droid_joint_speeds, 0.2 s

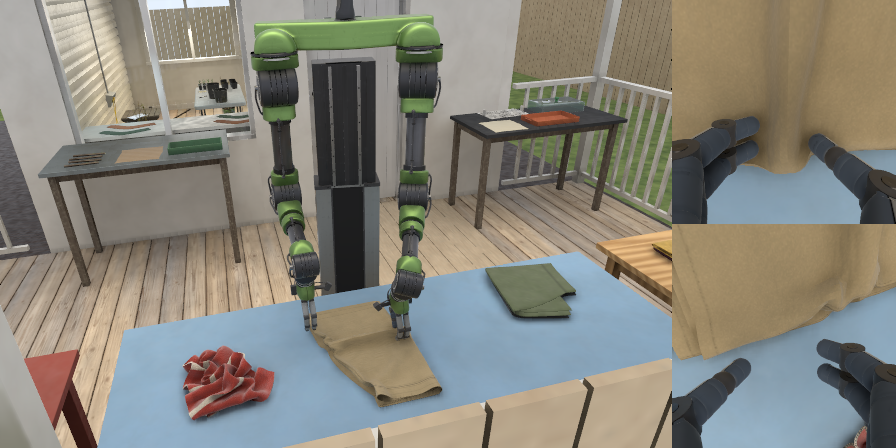R joints -10 -9 90 0 -112 1, 355 -172 864, 16 3 -99, 97 16 16, 57, tips 0 -38 146, 12 36 147, -12 36 146. L joints -14 6 67 16 -109 24, 394 116 830, 0 0 -100, -99 -17 0, 42, tips 0 30 145, 12 -29 146, -12 -29 146. Torso joints 820. Base. Camera 1624 -131 1857, -89 4 -45, 7 100 -4

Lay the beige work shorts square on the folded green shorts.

[-0.13, 0.10, -0.06, 0.06, 0.05, 0.13, 0.54, 0.000, 0.000, 0.000, 0.000, 0.000, 0.000, 0.000, 0.000, 0.000, 0.00, -0.02, 0.07, -0.01, -0.03, 0.02, 0.65, 0.000, 0.006, -0.002, 0.000, -0.006, 0.000, 0.000, -0.006, 0.000, 0.000, 0.000, 0.000, 0.00]
